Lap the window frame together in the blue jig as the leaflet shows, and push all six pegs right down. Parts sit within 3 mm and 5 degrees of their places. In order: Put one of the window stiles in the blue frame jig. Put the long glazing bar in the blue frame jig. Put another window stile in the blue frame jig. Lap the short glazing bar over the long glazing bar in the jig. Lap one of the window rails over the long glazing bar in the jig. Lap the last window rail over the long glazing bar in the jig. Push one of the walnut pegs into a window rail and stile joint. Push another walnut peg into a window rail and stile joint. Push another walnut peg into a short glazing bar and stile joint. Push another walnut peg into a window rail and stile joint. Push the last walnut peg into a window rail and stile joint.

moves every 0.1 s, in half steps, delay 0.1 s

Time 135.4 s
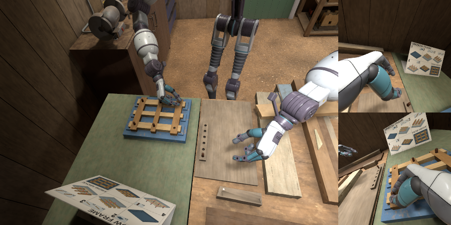C552 R488708426577557472459511409002t522541653i525572655m508556579e435628567 L546672330427567515518497598029t522476653i522408655m509445593e680603411

Rt500494500i498511499m500500506
Rt499498500i498510500m500499510
R500498500t499501500i498507500
R500478500i498505501m500501504
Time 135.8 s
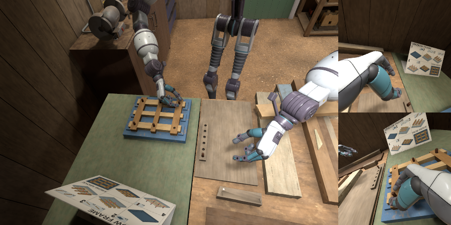C552 R488708426577557472459511409013t522534653i524581654m509555585e435628567 L546671330427567515518497598029t522476653i522408655m509445593e680603411

R501458496500502500500t500501500m500500503
R505454483500506500500i500498501e483472491
R513470472500508500500i501495500e509512496
R519482465500512498500m500500502
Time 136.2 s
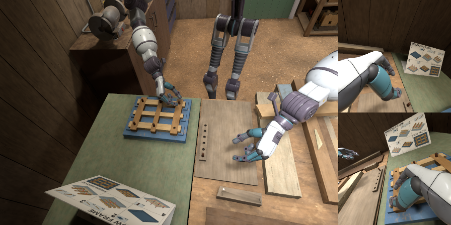C552 R488701425576558470457510410014t521535653i522586655m509555591e432623566 L546671330427567515518497598029t522476653i522408655m509445593e680603411

R515484460498514498500i500497500
R521490443498520500500m500500501
R529498420498526500500
R538508405498532500500
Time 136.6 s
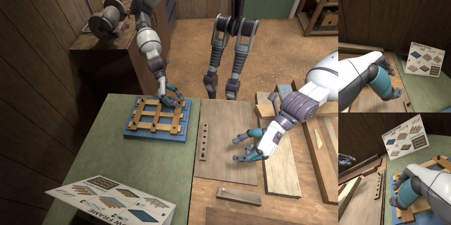C552 R492697416573557463449510415012t521536653i523581655m509555593e441635566 L546671330427567515518497598029t522476653i522408655m509445593e680603411

R537506399496536499500
R539508399496538499500
R541510400498538500500e673602434
R541510398498538500500e675582422
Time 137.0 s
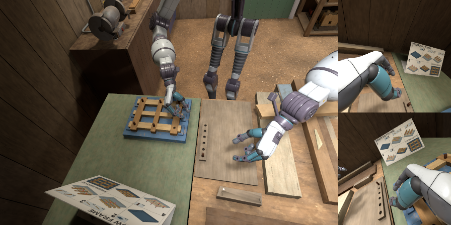C552 R498698395564555447432510428011t521536653i523581655m509555593e468659557 L546672330427567515518497598029t522476653i522408655m509445593e680603411

R541508396498538502500e660558413
R545510396498538502500e645536407
R544508394498538502500e632518400
R543514398498534502500e636506399
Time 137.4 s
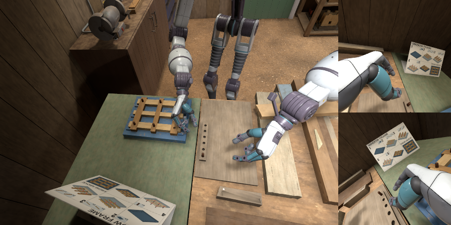C552 R505700374549554432416510447011t521536653i523581655m509555593e497671540 L546672330427567515518497598029t522476653i522408655m509445593e680603411

R541526408498530500500e615492403
R533538431498522500500e569484425
R520544459e523484449
R508540481e497490473
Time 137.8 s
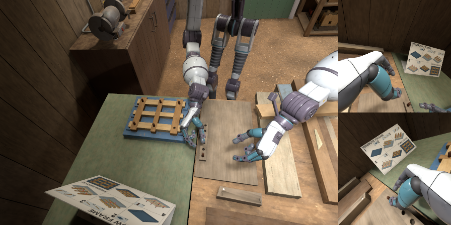C552 R512704355535552422407510464011t522536653i523581655m509555593e516670521 L546671330427567515518497598029t522476653i522408655m509445593e680603411

R503520492500502502500e488492486
Re487494494
hold
R502502500
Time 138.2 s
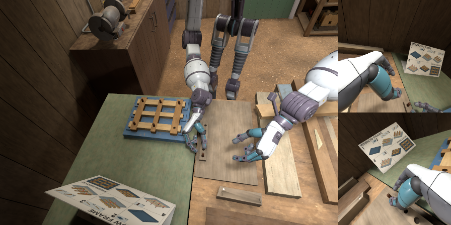C552 R512709352533552421406509466011t521536653i523581655m509555593e515668518 L546671330427567515518497598029t522476653i522408655m509445593e680603411

hold
hold
hold
R504506489e491492484
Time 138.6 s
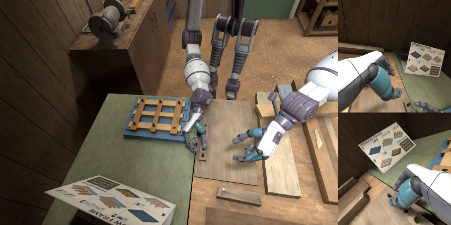C552 R513709352533552421406509466011t521536653i523581655m509555593e515668518 L546672330427567515518497598029t522476653i522408655m509445593e680603411

R509510475502500500500e481484468
R510512469e477478459
R509510471t500501500i500498500e478478463
R505506483t500504500i501494500e480482474
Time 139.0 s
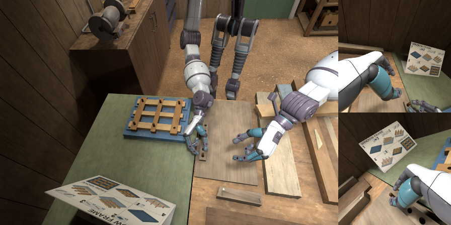C552 R514711348533553422406509466011t521536653i523581655m509555593e512665513 L546672330427567515518497598029t522476653i522408655m509445593e680603411

R503502492e482488487
Rt500504500i501494500
Rt500504500i501494500
Rt500504500i501494500
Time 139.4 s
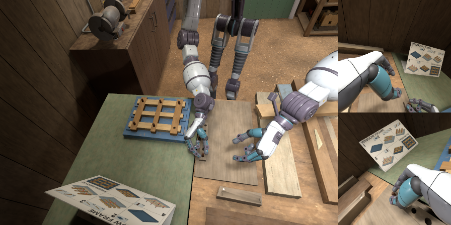C552 R515712346533553422406509466005t522539653i524575655m509555593e509663509 L546672330427567515518497598029t522476653i522408655m509445593e680603411

Rt500504500i501494500
R500496500t500501500i500497499
R500478500t500505498i500494497m500500498
R498454502t501509497i501491496m500499496
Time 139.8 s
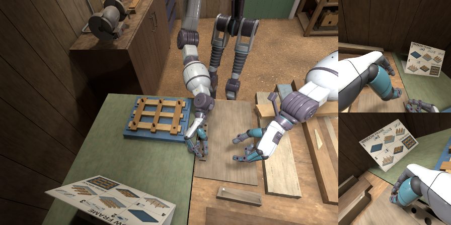C552 R515712346533553422406509466001t522541654i525570656m509555593e509663509 L546672330427567515518497598029t522476653i522408655m509445593e680603411

R486432512500494500500t501511497i502490497e450496519
R468426529500488500500m500500496e416492536
R446446551502478500500m500500496e382486554
R433472567502470500500m500500496e364476567
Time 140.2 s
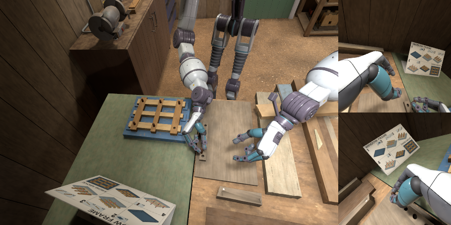C552 R512700349535553423407509463000t522543653i525570655m509554589e500662513 L546672330427567515518497598029t522476653i522408655m509445593e680603411

R423492577502466500500m500500496e351460572
R421494577502466500500e349442568
R421494577502466500500m500500496e350424562
R423498577502466500500e354408553
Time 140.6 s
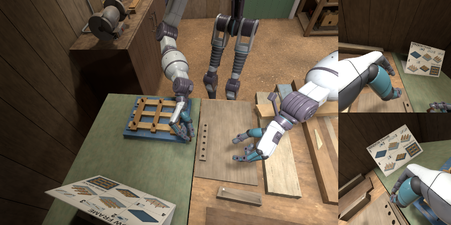C552 R499696363549555433417508446000t521543653i525570655m509554584e473656527 L546671330427567515518497598029t522476653i522408655m509445593e680603411

R423498577502466500500m500500497e358390543
R426500572502468500500m500501498
R441510556502474500500
R463522536502482498500
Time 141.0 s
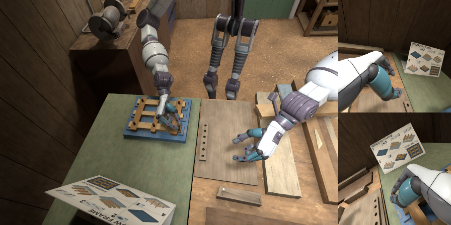C552 R486696379562556445430508429000t521543653i525570655m509555580e447637537 L546671330427567515518497598029t522476653i522408655m509445593e680603411

R483520517
hold
hold
hold
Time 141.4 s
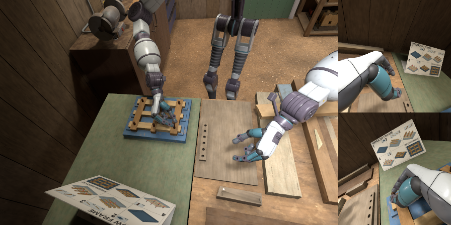C552 R481699385566556451436509424000t521543653i525570655m509555579e440629537 L546672330427567515518497598029t522476653i522408655m509445593e680603411

R500502500
hold
hold
R500504502
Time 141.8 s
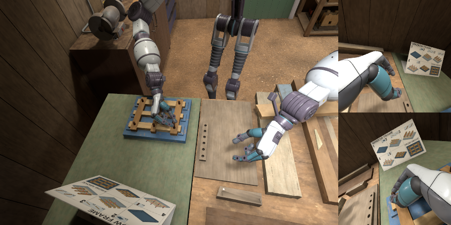C552 R481699384567556451436509424000t521543653i525570655m509555579e440628536 L546672330427567515518497598029t522476653i522408655m509445593e680603411

R502510502
R501512504502500500500
R502508502
R498504500
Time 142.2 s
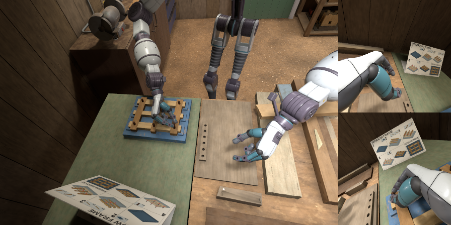C552 R481701385567557451436510424000t521543653i525570655m509555579e441629536 L546672330427567515518497598029t522476653i522408655m509445593e680603411

R500508500
R500506500
R500506500t502509497m500501499
R498504500
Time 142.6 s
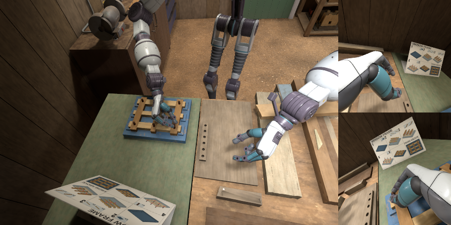C552 R481702385566557451436510424000t521543653i525570655m509555579e441629536 L546672330427567515518497598029t522476653i522408655m509445593e680603411

R500506500
R500508500
R500510500
R500510500
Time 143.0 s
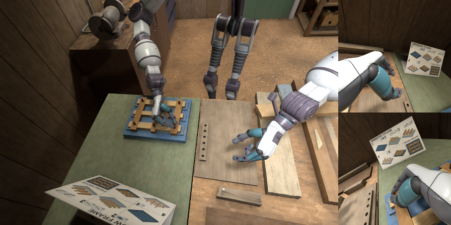C552 R481703385566557451436510424000t522543653i525570655m509556579e441630536 L546672330427567515518497598029t522476653i522408655m509445593e680603411

R500512500
R500512500
R500512500
R500512500
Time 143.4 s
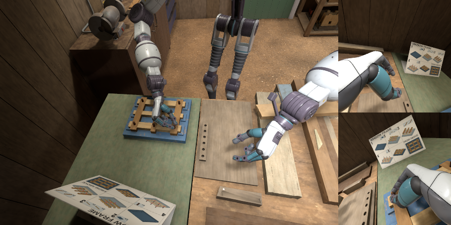C552 R481706385566557451436510424000t522543653i525570655m509556579e442631535 L546672330427567515518497598029t522476653i522408655m509445593e680603411

R500514500
R502510500
R502506500
hold
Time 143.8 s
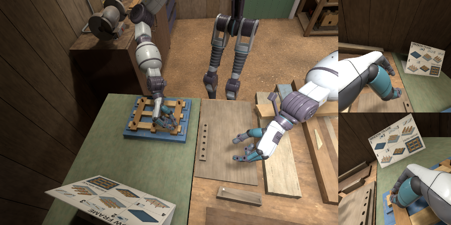C552 R481708385567557451436510424000t522543653i525570655m509556579e443631535 L546671330427567515518497598029t522476653i522408655m509445593e680603411

R500500500
hold
hold
hold
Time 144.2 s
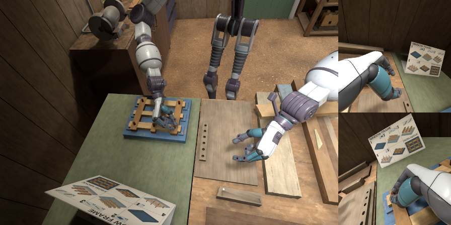C552 R481708385566557451436510424000t522543653i525570655m509556579e443632535 L546672330427567515518497598029t522476653i522408655m509445593e680603411

hold
hold
Rt502507498i501493497
R500498500t500502499i500498499
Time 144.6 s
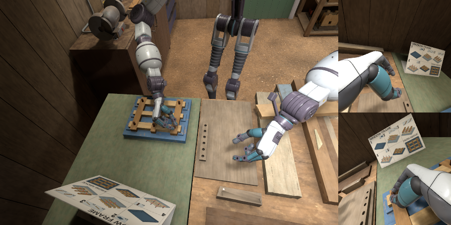C552 R481708385566557451436510424000t522543653i525570655m509556579e443632535 L546672330427567515518497598029t522476653i522408655m509445593e680603411

Rt500499500i500501500
hold
Rt500499500i500501500
Ri500501500
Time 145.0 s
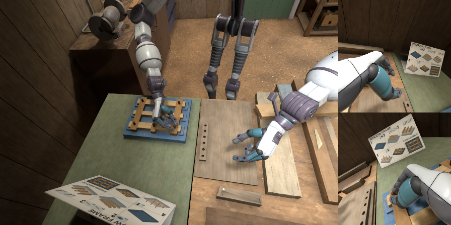C552 R481708385566557451436510424002t522541653i525571655m509556579e443631535 L546672330427567515518497598029t522476653i522408655m509445593e680603411

Rt501497500i500503500 L500500500
R500482500t500493500i499508500m500498503
R502454500t500499500i499503500m500499504
R499426518t500497501i499504500m500499509
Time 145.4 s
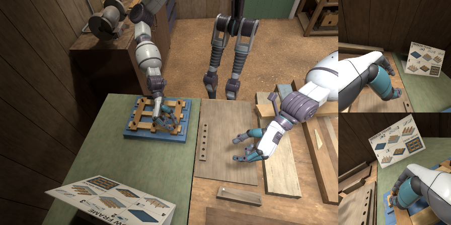C552 R481705385566557451436510424008t522537653i524576655m509555580e443631535 L546672330427567515518497598029t522476653i522408655m509445593e680603411

R500412543t500495501i499505500m500501506
R498408567t499491500i498509499m500500504
R502412580t499489500i498510500m500500503e456458584
R501418586t500489500i499511500m500500503
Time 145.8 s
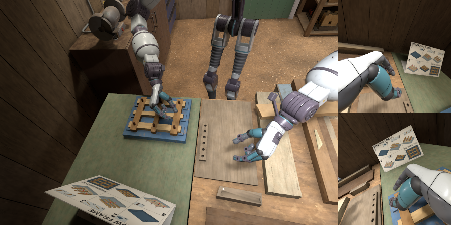C552 R481688394566557451435509424018t521531653i523583655m509555587e436626546 L546671330427567515518497598029t522476653i522408655m509445593e680603411

R501420584t500488500i499511500m500500503
R502432569t500490500i499510500m500500503
R502448553t500494500
R502472531t500499500m500500502
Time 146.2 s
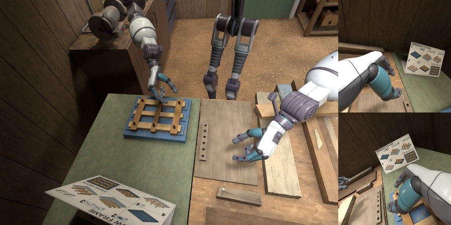C552 R481672410566557451435509424038t521517653i521597655m509555591e430619563 L546671330427567515518497598029t522476653i522408655m509445593e680603411

R502490513
hold
hold
hold
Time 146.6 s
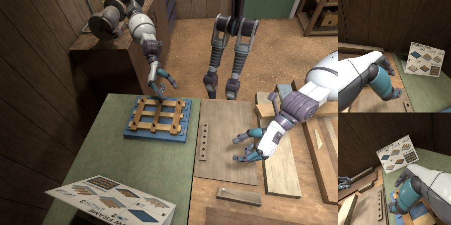C552 R481670412566557451436510424039t521517653i521598655m509555593e428616567 L546672330427567515518497598029t522476653i522408655m509445593e680603411

hold
hold
hold
hold
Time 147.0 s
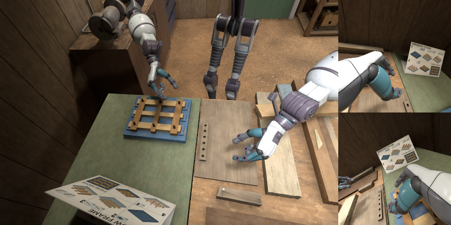C552 R481670413566557451436510424039t521517653i521598655m509555593e428616567 L546671330427567515518497598029t522476653i522408655m509445593e680603411

hold
hold
hold
hold
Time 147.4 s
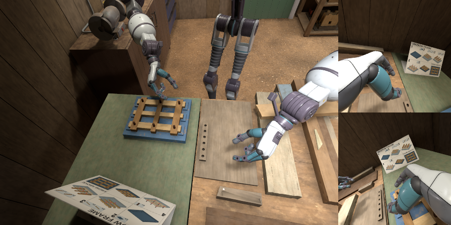C552 R481670412566557451436510424039t521517653i521598655m509555593e428616567 L546672330427567515518497598029t522476653i522408655m509445593e680603411

hold
hold
hold
hold
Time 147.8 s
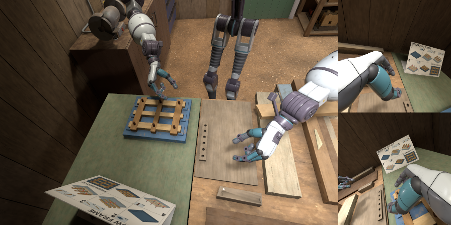C552 R481670412566557451436510424039t521517653i521598655m509555593e428616567 L546672330427567515518497598029t522476653i522408655m509445593e680603411

done
